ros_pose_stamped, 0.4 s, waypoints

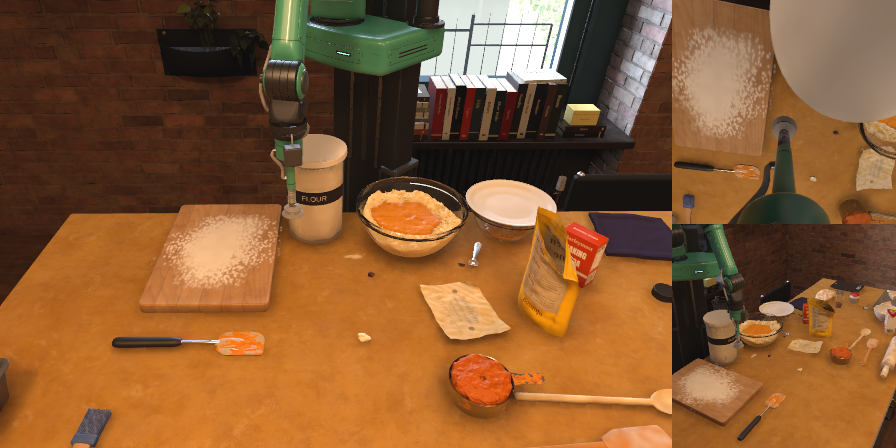R 434 239 128, 0 1 -100, -86 52 0, 40. Camera 987 895 687, -59 -57 -57, -70 72 0
pose: {position: {x: 0.4337, y: 0.2395, z: 0.1285}, orientation: {x: -0.491, y: 0.871, z: 0.002, w: 0.003}}
gripper: {position: 0.0400}

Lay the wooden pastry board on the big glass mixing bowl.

pose: {position: {x: 0.5260, y: 0.1164, z: 0.0814}, orientation: {x: -0.414, y: 0.910, z: 0.001, w: 0.003}}
